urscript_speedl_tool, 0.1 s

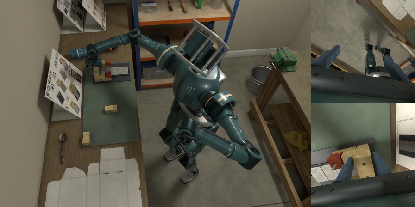R -397 1372 1284, -1 100 0, -99 -1 -13, 48. L 146 1101 541, 0 100 0, -56 0 83, 110. Base. Camera 1478, 2 80 59, 100 -2 0

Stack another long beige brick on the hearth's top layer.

speedl(in_tool([0.000, 0.000, 0.000, 0.00, 0.00, 0.00]), a=5) # right
rq_move(138) # right
speedl(in_tool([0.000, 0.000, 0.000, 0.00, 0.00, 0.00]), a=5) # left
rq_move(0) # left
set_base([0.000, 0.000, 0.00])
